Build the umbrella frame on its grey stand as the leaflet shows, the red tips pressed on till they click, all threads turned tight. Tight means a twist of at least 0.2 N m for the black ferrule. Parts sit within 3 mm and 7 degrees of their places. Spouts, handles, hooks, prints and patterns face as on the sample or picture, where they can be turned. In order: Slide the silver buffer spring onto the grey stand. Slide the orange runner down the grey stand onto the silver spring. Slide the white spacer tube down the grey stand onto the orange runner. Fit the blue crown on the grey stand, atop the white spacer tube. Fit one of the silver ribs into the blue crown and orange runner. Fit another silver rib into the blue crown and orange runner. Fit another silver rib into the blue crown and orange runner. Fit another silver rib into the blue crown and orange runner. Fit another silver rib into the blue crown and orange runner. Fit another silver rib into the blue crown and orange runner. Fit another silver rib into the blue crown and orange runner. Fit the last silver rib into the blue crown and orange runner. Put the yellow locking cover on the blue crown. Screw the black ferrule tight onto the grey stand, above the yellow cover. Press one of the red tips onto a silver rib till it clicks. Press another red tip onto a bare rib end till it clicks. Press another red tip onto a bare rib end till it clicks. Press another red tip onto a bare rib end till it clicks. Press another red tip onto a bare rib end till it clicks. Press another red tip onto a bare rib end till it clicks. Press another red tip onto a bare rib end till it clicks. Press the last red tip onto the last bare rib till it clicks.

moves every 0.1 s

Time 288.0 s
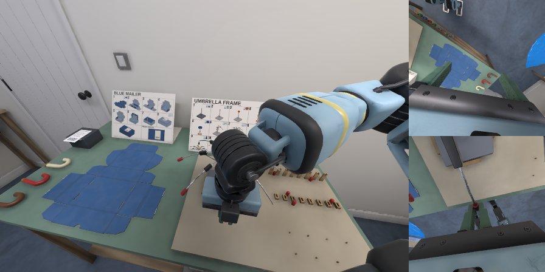C536 R512594289500600499599500483011e586521306 L371517269500600501402500479110e371500202 E488536

R499503501
hold
hold
hold
R501499500500500500518
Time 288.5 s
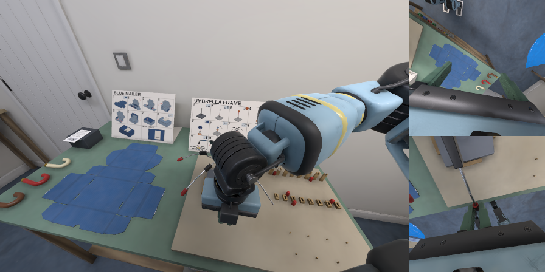C536 R512594289500600499599500483011e585521306 L371517269500600501402500479110e371500201 E488536

hold
hold
hold
hold
hold
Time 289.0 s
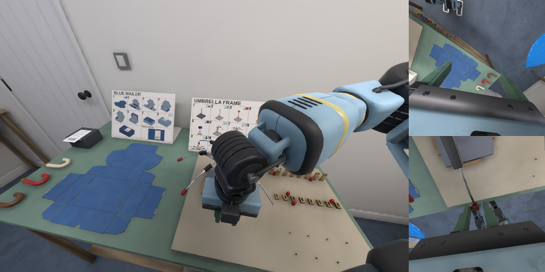C536 R512594289500600499599500483029e585521306 L371517269500600501402500479110e371500201 E488536

R500484500
R504470500
R522474504497500501500
R541485508495500501500e551506481
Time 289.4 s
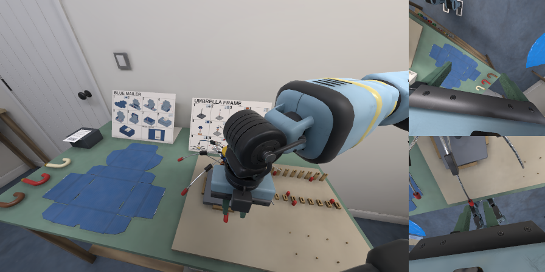C536 R519585291499600497598501483029e592518302 L371517269500600501402500479110e371500202 E488536

R553493511494500501500e559513474
R556499512493499501500e559518469
R556504513492500501500
R554506516493500501493
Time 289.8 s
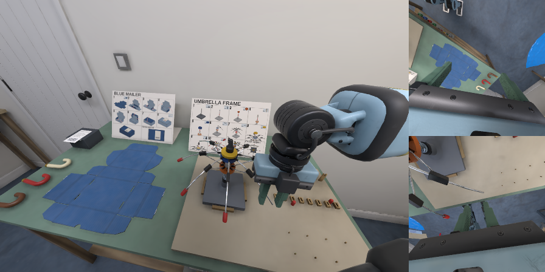C536 R543585296496599486598501483029e617527289 L371518270500600501402500479110e370500202 E488536

R551512521493500501500
R548517526493500501500
R543523531493500500500
R537528533493500500500e506511495
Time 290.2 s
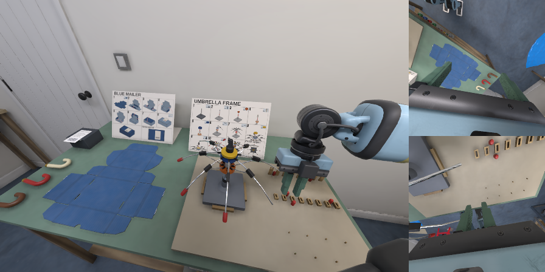C536 R564594307495597475598501483022e630537278 L371518270500600501402500479110e370500202 E488536

R533531535493500501500e498508503
R530533537494500501500
R529534538494500500500
R527534537494499500500
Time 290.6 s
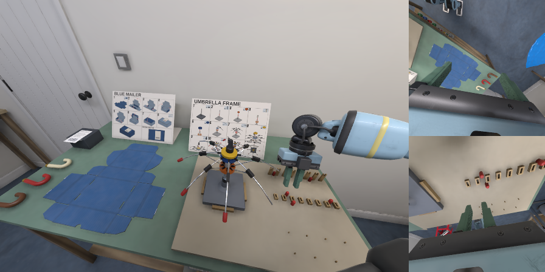C536 R578608323493593465598501483022e628541282 L371518270500600501402500479110e370500202 E488536

R523530531496499501500
R517526522497500500500
R509520511
R503515503500500500500
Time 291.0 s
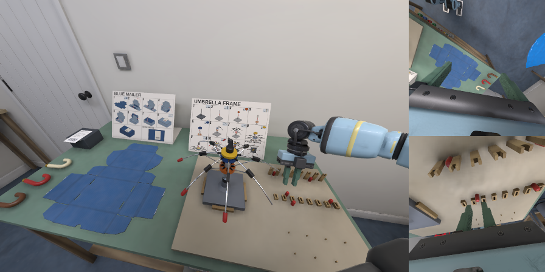C536 R584618330493591460599500483022e623545287 L371518270500600501402500479110e370500201 E488536

R500508500
hold
hold
hold
hold
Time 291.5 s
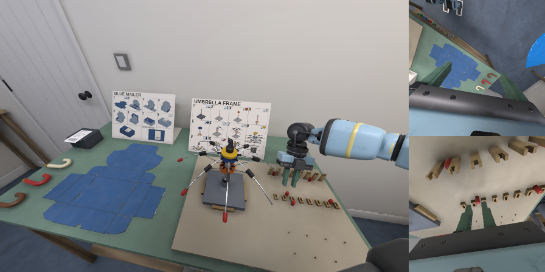C536 R584620330493592461599501483022e623546288 L371518270500600501402500479110e370500202 E488536

R499509494499500499500
R499518489
R499518490e502502498
R499513494
